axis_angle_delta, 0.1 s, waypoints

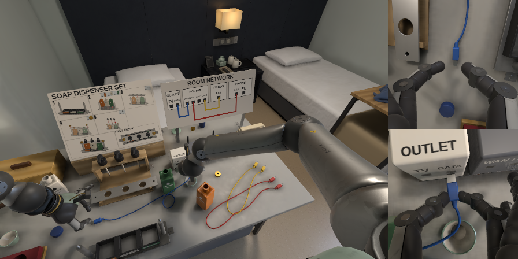R 622 -158 833, 56 -6 -82, -7 -100 2, 8, tips 0 -13 144, 23 78 145, 0 13 146, -23 78 145. L 524 250 863, 12 -26 -96, -99 -1 -13, 22, tips 0 21 145, 23 -102 129, 0 -19 146, -23 -102 129. Base. Camera 134 -26 1541, 70 -24 -68, -33 -95 0

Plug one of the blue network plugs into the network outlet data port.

right position: 0.3 -0.1 0.0; rotation: 1.00 0.05 0.01 1.0; gripper: 0.0; thumb: 0.0 2.6 -1.6; index: 0.0 0.1 0.0; middle: 0.0 -4.0 -2.7; ring: 0.0 0.0 0.0
left position: 0.0 0.0 0.0; gripper: 2.2; thumb: 0.0 0.0 0.0; index: 0.0 0.0 0.0; middle: 0.0 0.0 0.0; ring: 0.0 0.0 0.0
base: -0.1 0.1 0.0
